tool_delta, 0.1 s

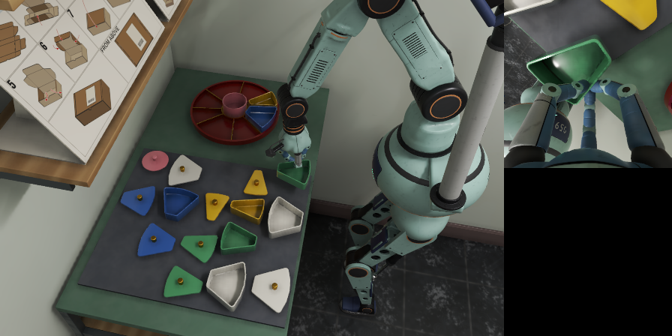R 131 1090 938, 11 99 2, -14 0 99, 1, tips 0 -6 143, 7 8 143, -7 8 143. Base. Camera 1177, 0 77 64, 100 0 0

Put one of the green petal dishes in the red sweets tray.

R502508455500499498499t500515490i492488492m507489493 B500500500
